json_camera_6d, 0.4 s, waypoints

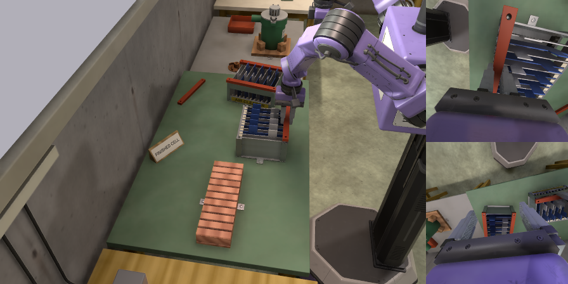R 383 -378 1395, 2 75 66, -21 65 -73, 94. L 258 -79 1331, 2 74 67, -98 -11 15, 18. Base. Camera 944, -2 -75 -66
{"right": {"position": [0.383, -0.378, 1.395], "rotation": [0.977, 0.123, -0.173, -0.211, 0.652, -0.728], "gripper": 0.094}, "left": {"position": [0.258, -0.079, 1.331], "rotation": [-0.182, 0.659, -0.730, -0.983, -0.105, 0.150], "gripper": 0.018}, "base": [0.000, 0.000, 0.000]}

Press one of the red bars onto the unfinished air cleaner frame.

{"right": {"position": [0.382, -0.378, 1.395], "rotation": [0.977, 0.123, -0.173, -0.211, 0.652, -0.728], "gripper": 0.094}, "left": {"position": [0.258, -0.070, 1.338], "rotation": [-0.167, 0.659, -0.733, -0.986, -0.094, 0.140], "gripper": 0.000}, "base": [0.000, 0.000, 0.000]}
